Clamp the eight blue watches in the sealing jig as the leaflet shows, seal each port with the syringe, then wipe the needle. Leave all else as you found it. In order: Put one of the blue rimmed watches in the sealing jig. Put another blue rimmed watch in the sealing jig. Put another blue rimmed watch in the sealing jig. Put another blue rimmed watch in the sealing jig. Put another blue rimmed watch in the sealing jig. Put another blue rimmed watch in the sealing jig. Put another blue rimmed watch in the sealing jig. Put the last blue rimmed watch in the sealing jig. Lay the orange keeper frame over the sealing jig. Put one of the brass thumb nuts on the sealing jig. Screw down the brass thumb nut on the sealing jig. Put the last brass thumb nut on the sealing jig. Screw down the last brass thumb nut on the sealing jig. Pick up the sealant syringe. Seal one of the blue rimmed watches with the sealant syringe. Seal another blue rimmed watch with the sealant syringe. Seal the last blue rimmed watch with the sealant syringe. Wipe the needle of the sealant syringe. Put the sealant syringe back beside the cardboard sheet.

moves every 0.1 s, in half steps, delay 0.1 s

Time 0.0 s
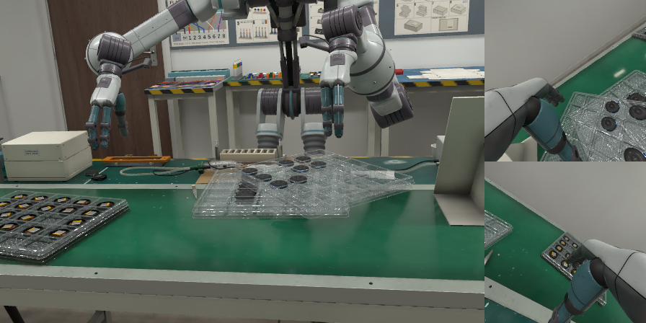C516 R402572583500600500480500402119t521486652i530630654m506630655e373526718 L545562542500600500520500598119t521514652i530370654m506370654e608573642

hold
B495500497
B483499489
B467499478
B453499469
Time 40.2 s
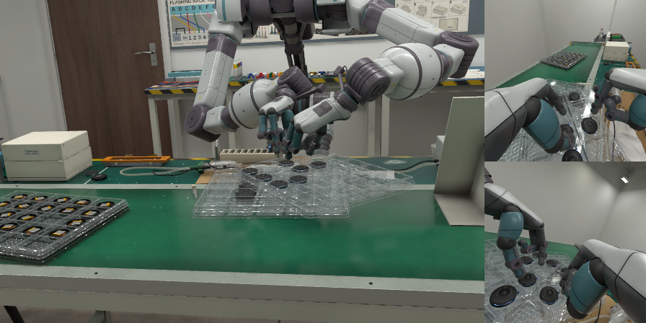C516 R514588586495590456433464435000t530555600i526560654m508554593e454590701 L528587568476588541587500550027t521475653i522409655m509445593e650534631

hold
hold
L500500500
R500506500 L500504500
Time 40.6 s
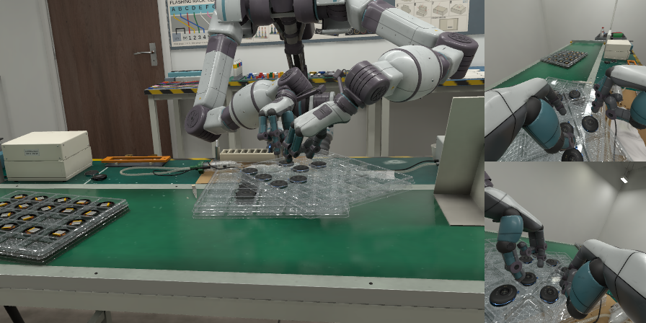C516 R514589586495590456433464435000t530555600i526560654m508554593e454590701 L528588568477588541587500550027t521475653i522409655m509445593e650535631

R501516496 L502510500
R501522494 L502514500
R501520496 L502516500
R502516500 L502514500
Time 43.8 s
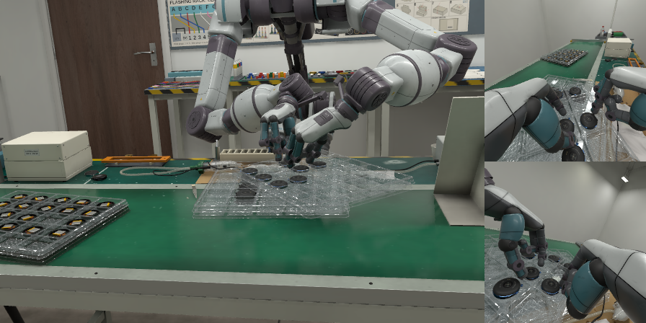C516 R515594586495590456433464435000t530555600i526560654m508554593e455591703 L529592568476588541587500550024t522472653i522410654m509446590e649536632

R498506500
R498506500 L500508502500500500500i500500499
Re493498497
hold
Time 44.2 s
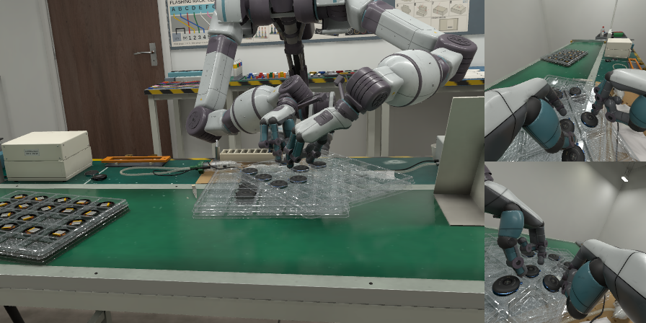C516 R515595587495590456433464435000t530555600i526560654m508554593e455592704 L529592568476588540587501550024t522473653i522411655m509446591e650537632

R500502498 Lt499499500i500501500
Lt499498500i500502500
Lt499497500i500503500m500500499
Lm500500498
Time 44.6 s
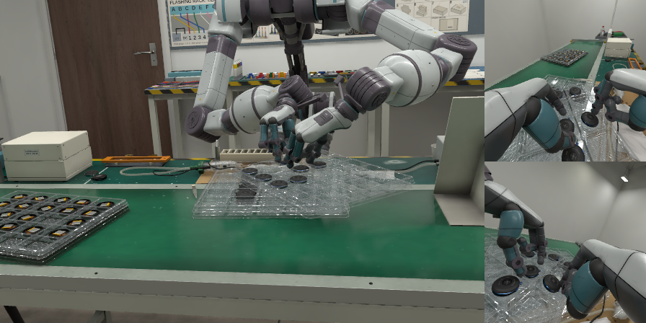C516 R515595586495589456433464435000t530555600i526560654m508554593e454591703 L529592568476588540587500550024t522472653i522410654m509446591e650537632

Lt499498500
R502502500500502500500 Lt499499500i500502500
R506502501500506500500 Lm500500501
R511502504500512500500
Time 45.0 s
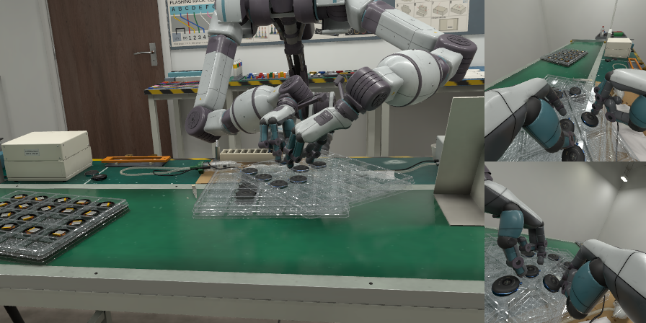C516 R515595587494589456432464436000t530555600i526560654m508554593e454591703 L529592568476588540587500550023t522472653i522411655m509446589e650537632

R515504503500518500500 Li500501500
R517504503500522500500i500498499
R518502500502522502500 Lm500500501
R517502494502522502500
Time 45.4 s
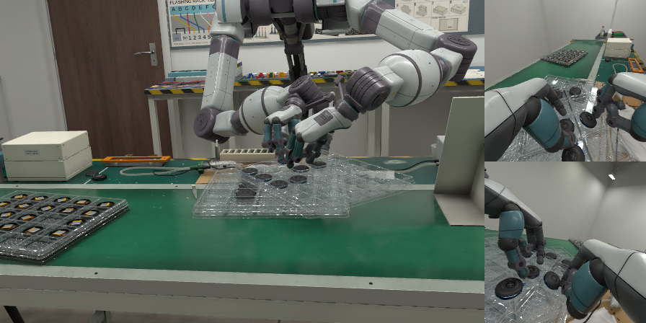C516 R517595588489589457425464445000t530555600i526560654m508554593e462593702 L529592568476588540587500550023t523472653i522410655m509446590e650537632

R514504489500520500500i499500500e544494477
R514502487500516500500i500501500
R511502485500510500500
R511504483
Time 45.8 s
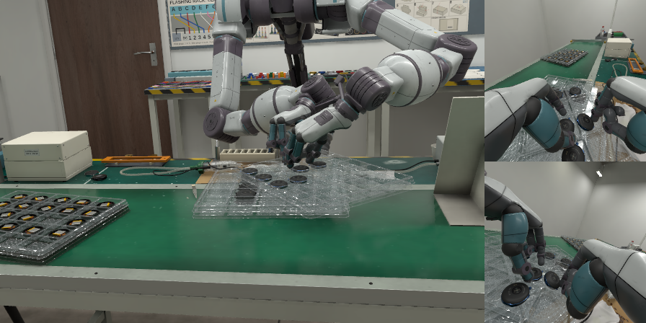C516 R520595586484590459418464455000t530555600i526560653m508554593e471592697 L529592568476588540587500550023t523472653i522410655m509446590e650537632

R509502484500502502500i499503501
R505502487i500498500
R504502489i499503501
R503504493i500500499
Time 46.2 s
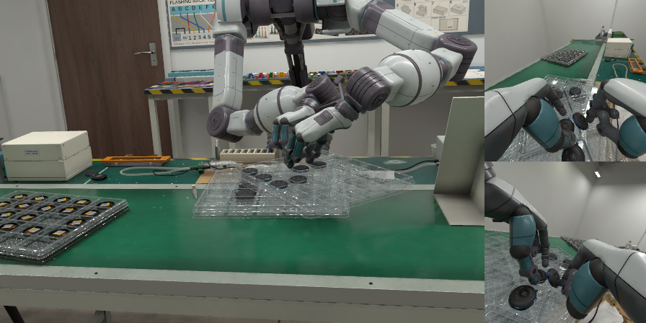C516 R522595583482589459418463456000t530555600i526561654m508554593e475591695 L529592568476588540587500550023t523472653i522410655m509446590e650537632

Ri501496498
R502502498i500497498
Ri500499499
hold
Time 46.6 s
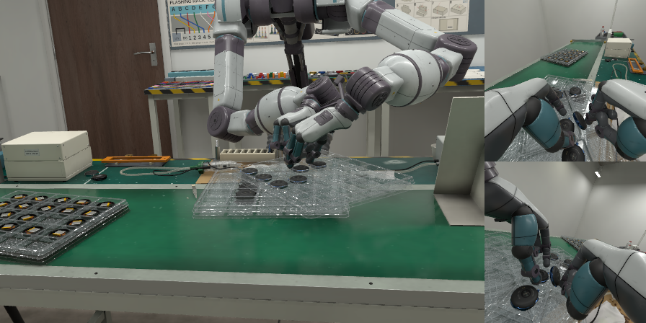C516 R522595583482589459418463456000t530554600i526559653m508554593e475591694 L529592568476588540587500550023t523472653i522410655m509446590e650537632

hold
Ri500501500 L498502502
L498498502t499500500m500500501
L498492502i500501500
L499486504t500502500i500499500m499499502
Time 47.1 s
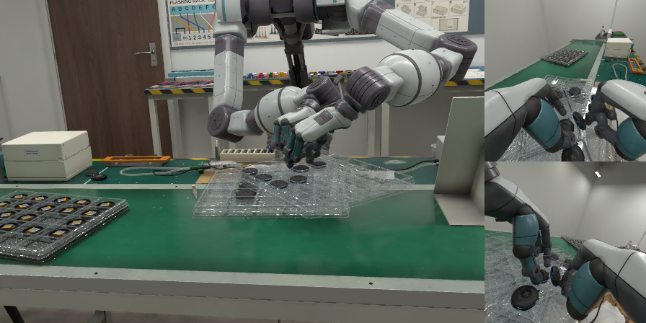C516 R522595582482589459418463456000t530554600i526559653m508554593e476591694 L529592568476588540587500550023t522472653i522410655m509446591e650536632

Ri499502500 L496482511498498498500t500505500i500497500
R500500500 L493482518t500502500i500499500
L492488520498500498500t500504500i499497500m500500501
Ri499503501 L490496519t500501500i500499500
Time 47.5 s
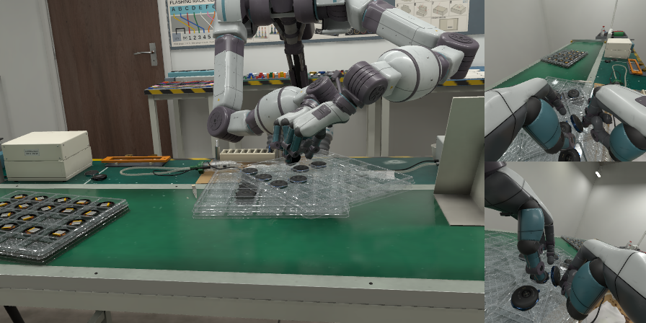C516 R522595582482589459418463456000t530554600i526559653m508554593e476591694 L528589570477589539586500551028t522475653i522409655m508445592e651535632

L489508517t500502500
Ri500502500 L491516514t500500501
L494516511500500500500t500500501
Ri500499500 L495510507t500499500i499500500
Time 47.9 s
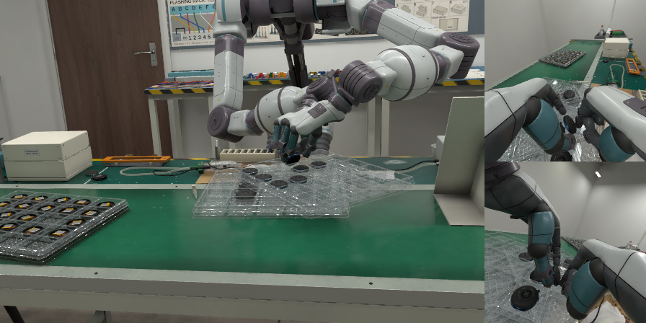C516 R522595582482589459418463456000t530554600i526561654m508554593e476591694 L526590574477589539586500550030t521477653i522408655m508446593e652535633

Ri499501500 L498506502
Ri500501500
Ri500499500 Lt500501500
Ri500499500
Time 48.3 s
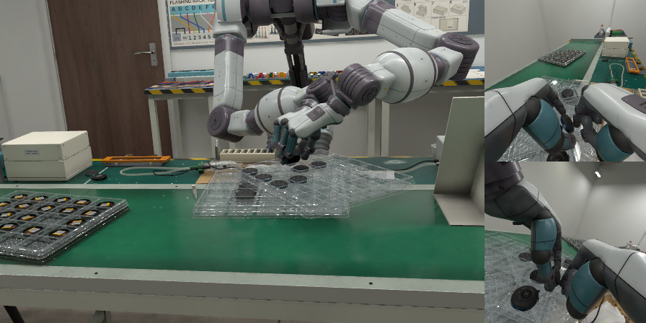C516 R522595582482589459418463456000t530555600i526560654m508554593e476591694 L525591575477589539586500550029t522476653i522407655m508446593e652536633

Ri500497499
Ri500499499 L500500500
L500498500
Ri499502500 Lt500498500i501503500
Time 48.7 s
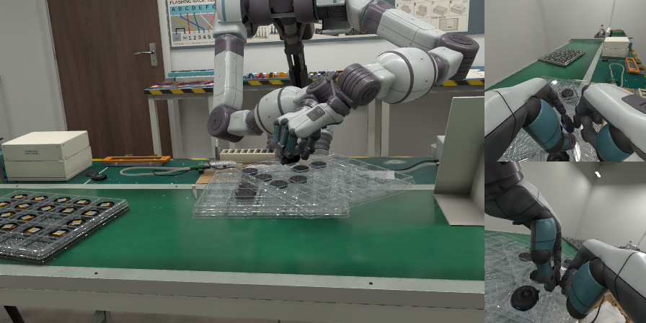C516 R522595582482589459418463456000t530555600i526558653m508554593e476591694 L525591575477589539586500550029t522476653i522407655m508446593e652536633

Ri499505502 Lt500495500i501506500
Ri499506502 Lt500495500
Ri500499499 Lt500495500i500506500
Ri500501500 L500500500t500499500i500499500
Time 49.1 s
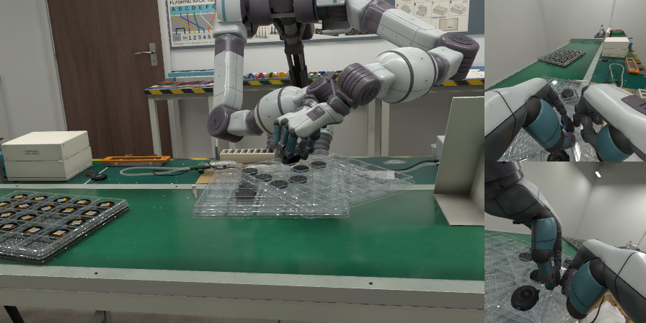C516 R522595582482589459418463456000t530555600i525563654m508554593e476591694 L525591575477589539586500550024t522473653i523411655m508446593e652536633

Ri500497499 Lt500496499i500505499m500500499
Ri500497500 Lt500492498i501509498m500500496
Lt501489497i502513497
Ri501496499 Lt501489498m500500496
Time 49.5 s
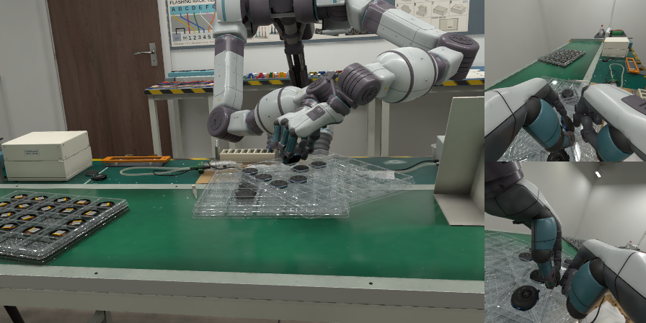C516 R522595582482589459418463456000t530555600i526561654m508554593e476591694 L525591575477589539586500550022t522471653i522413655m508445592e652536633

Lt501489498m500500496
Lm500500496
Lt501488498m500500496
Ri500499499 Li501511498m500500496
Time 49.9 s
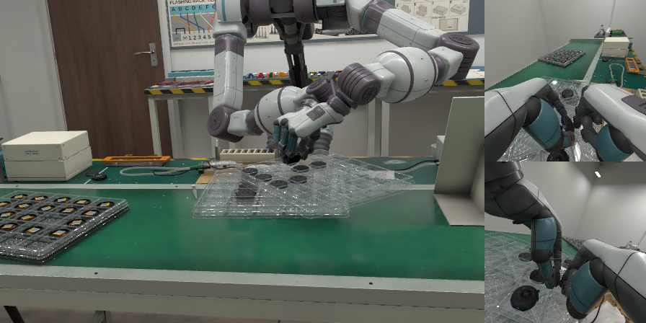C516 R522595582482589459418463456000t530555600i526559653m508554593e476591694 L525591575477589539586500550021t522471653i523414654m508445586e652536633

R500500500
R498498502i500498499 Lm500500496
R495494507i500499500
R493482514i500498499 L500498500
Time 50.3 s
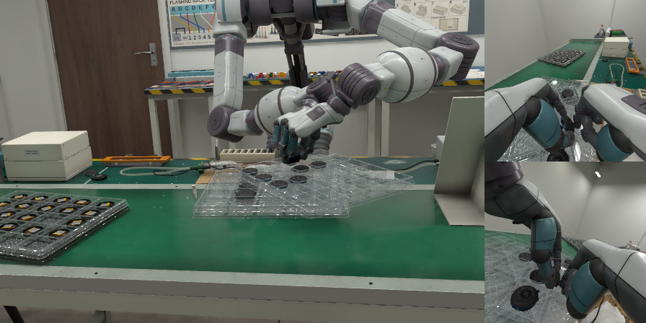C516 R522595583482589459418463456000t530555600i526558653m508554593e475591694 L526591575477589539586500550021t522471653i523414655m508445582e652536633

R488468519i500499500 L500494498t501489498m500499498
R483448524500496500500i500501501e473494497 L501488496e504488497
R475436528500488500500e457492499 L503480495
R463438526500470502500i500501500e417494515 L505464493
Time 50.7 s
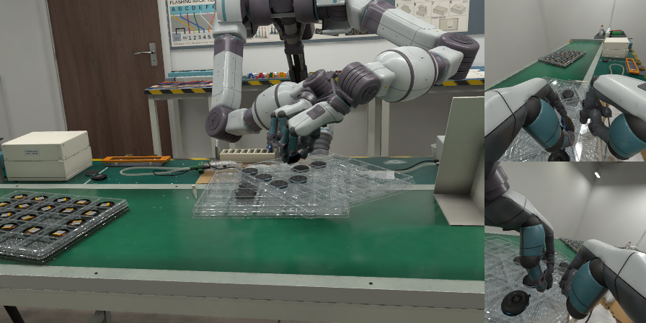C516 R520589586483589459418464455000t530555600i526558653m508554593e472591695 L526590574477589539586500550022t522471653i522413655m508444579e652535633

R450452525500450502500e384498542 L505452495500502500500
R435468524498432502500e377514589 L500444502496514501500
R430478525498420502500i500501500e391526627 L493450518492530500500
R428486527496416503500e403524634 L483466538486550501500
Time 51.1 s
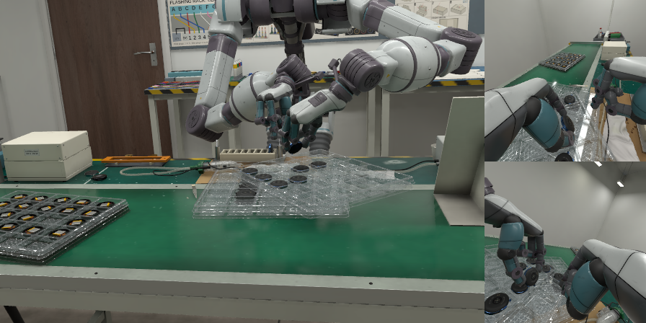C516 R511578591495589455437462432000t530554600i526559653m508554593e452591703 L527581573478590538588501547022t522471653i522413655m508444579e652531631

R430484525495418503500e408506619 L478480552482564502500
R433496524496424501500e411490600 L476494560482568502500
R437504523496432501500e411476582 L475494558484566501500
R440512525496436501500e391452564 L477496558485562499500
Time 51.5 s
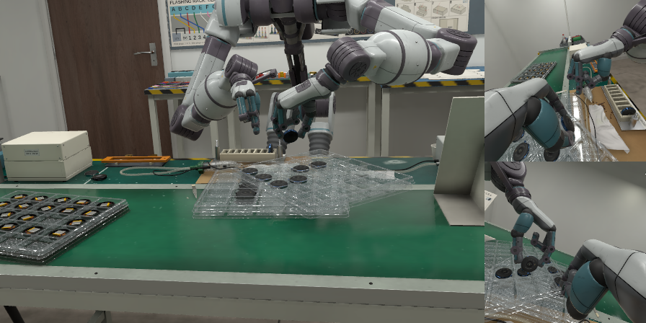C516 R498576597518589459486461409000t530554600i526559653m508554593e434592727 L523576583492594533599506509022t522471653i522413655m508444578e647532627

R444516524498440498500e370426543 L478496553485558499500
R443514522498444498500e365404528 L482496549486554501500
R446520524500446498500e379400517 L482498549488554500500
R445518522500448500500e414420510 L482500553488556502500
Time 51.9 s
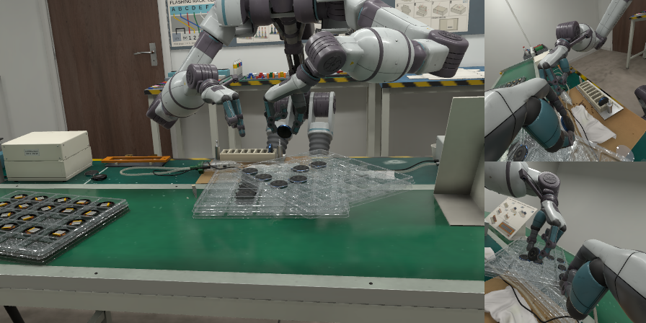C516 R486579603533589469529459414000t530554600i526559653m508554593e404574737 L519575595504598521593505463022t522471653i522413655m508444578e637533622

R447520521502448500500e449448502 L479502557487560505500
R451518518502450498500e470464494 L478502564487564507500
R462512514500460498500e481476490 L475508575488572511500
R473506508500474498500 L473514585491580516500
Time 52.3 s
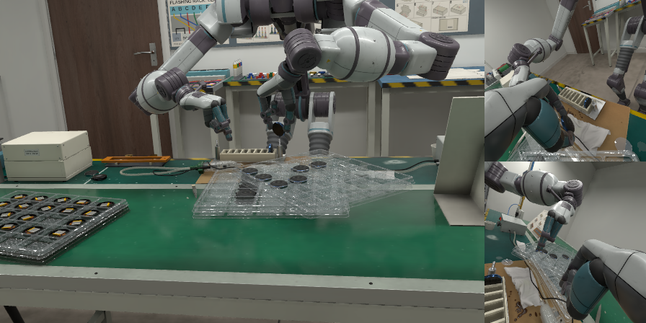C516 R478583608540590481555460427000t530554600i526559653m508554593e397567738 L516575604506599511572503431022t522471653i522413655m508444578e631534619

R489504504502486500500 L472518592492584518500
L474518591492584520500
L475520587494580520500e445520491
L477524576495570515500
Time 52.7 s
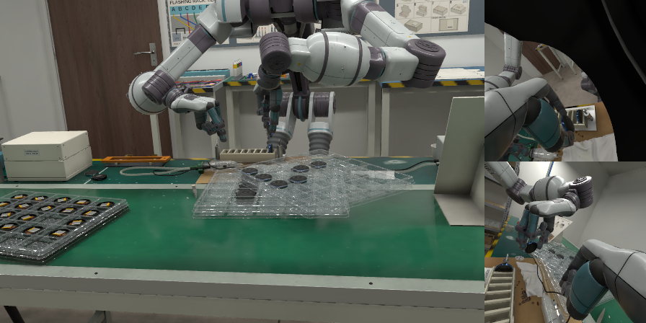C516 R474584609542589486564459435000t530554600i526559653m508554593e396565736 L510578622496600502522503403022t522471653i522413655m508444578e620539618

L483530555496550511500
L488534533499530506500
L497530513500514502500
L499522504
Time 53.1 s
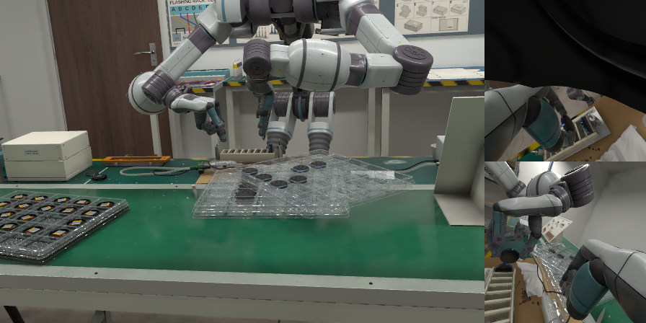C516 R474584609543589486564460434000t530554600i526559653m508554593e396565736 L506583634488599502484500401022t522471653i522413655m508444578e613543617

hold
hold
hold
L500508500496500501500
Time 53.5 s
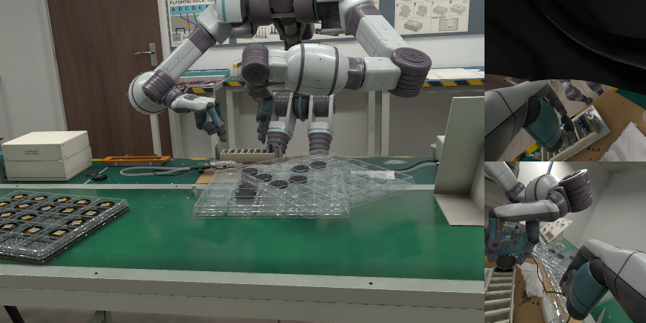C516 R474584609542589486564460434000t530554600i526559653m508554593e396565736 L506586634488599503482501402022t522471653i522413655m508444578e612544618

L502516502494500501500
L502524502494500501500
L502528502494498501500
L502530500
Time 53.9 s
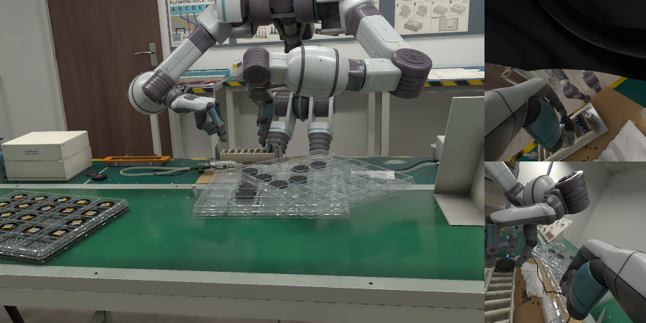C516 R474584609542589486564460434000t530554600i526559653m508554593e396565736 L506590634487599499482497402022t522471653i522413655m508444578e613545619

L500528500498500500500
L500520500
L500512500
L500504500
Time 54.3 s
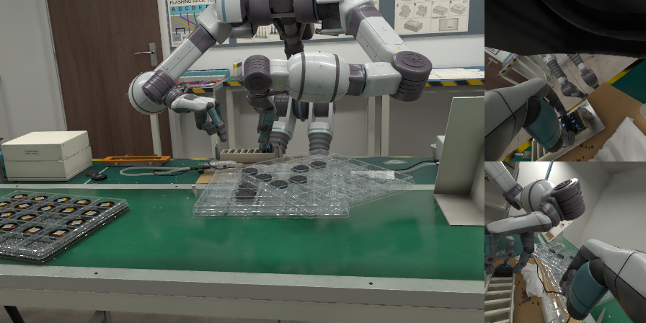C516 R474584609542589486564460434000t530554600i526559653m508554593e396565736 L507595634487599498483496402022t522471653i522413655m508444578e613547620

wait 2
L500500500
hold
L500504500
L500506500
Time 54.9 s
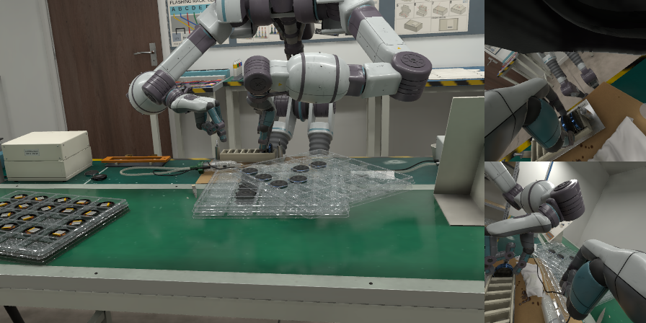C516 R474584609542589486564460434000t530554600i526559653m508554593e396565736 L507595634487599498483496402022t522471653i522413655m508444578e614547620

L500508500
L500508500
L500508500
L500508500
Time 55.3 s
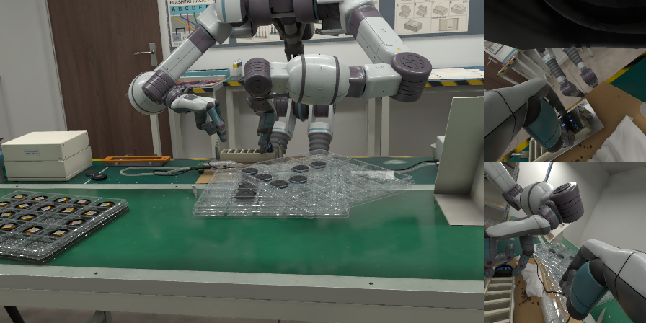C516 R474584609542589486564460434000t530554600i526559653m508554593e396565736 L507597634487599498483496402022t522471653i522414655m508444578e614548620

L500500500
hold
hold
L500500500
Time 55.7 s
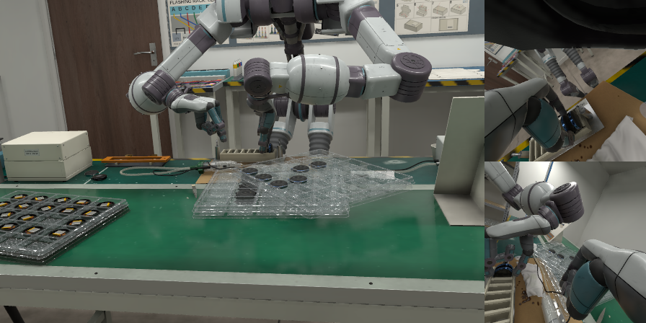C516 R474584609542589486564460434000t530554600i526559653m508554593e396565736 L507597634487599498483496402022t522471653i522414655m508444578e614548621

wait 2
Lt500494499i501506499
Lt500501500i500501500
Li500499500
hold
Lt501500500i500499500
Lt500501500i500499500
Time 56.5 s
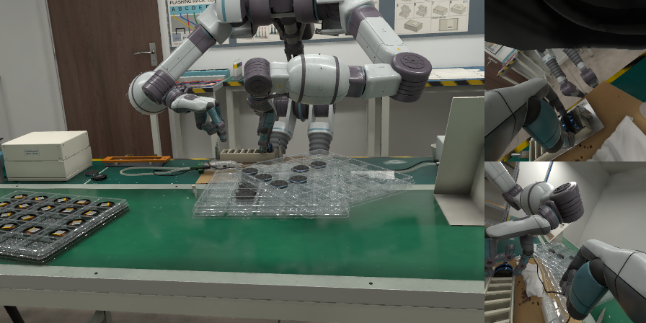C516 R474584609542589486564460434000t530554600i526559653m508554593e396565736 L507597634487599498483496402024t521473653i522412655m508444578e614548620

Lt500503500i499496500
Lt500503500i499495500
hold
Li500499500m500501505
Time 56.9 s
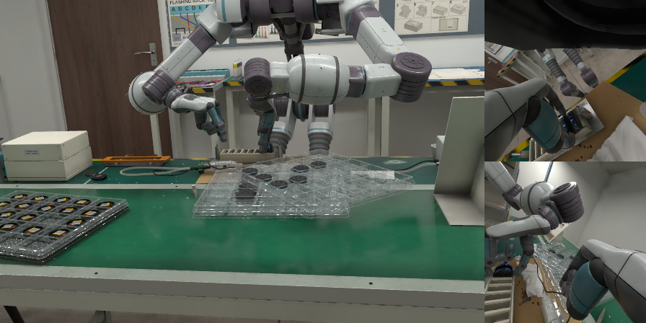C516 R474584609542589486564460434000t530554600i526559653m508554593e396565736 L507597634487599498483496402028t522475653i522409655m508444578e614548620

Lt500501500m500502509
Lm500502509
Lm500500508
Lm500499506
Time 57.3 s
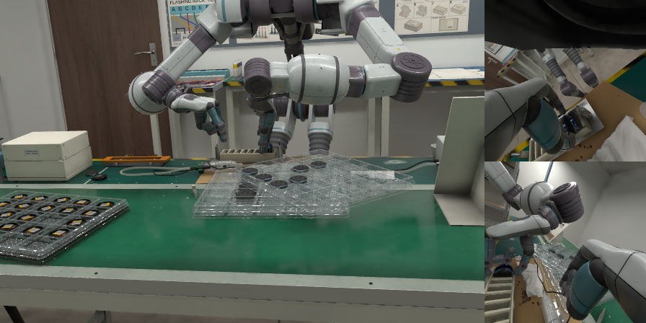C516 R474584609542589486564460434000t530554600i526559653m508554593e396565736 L507597634487599498483496402029t522476653i522408655m508446587e614548621

hold
L500496500
L500490500
L502472498500498500500
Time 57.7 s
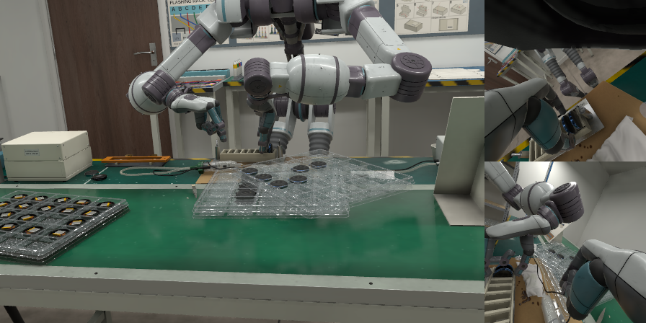C516 R474584609542589486564460434000t530554600i526559653m508554593e396565736 L507597634487599498483496402029t522476653i522407655m509446592e614548620

L503452495500496500500
L510438480501484496500
L522440459506464491500
R504500499500502500500 L537450433509442486500i500501500
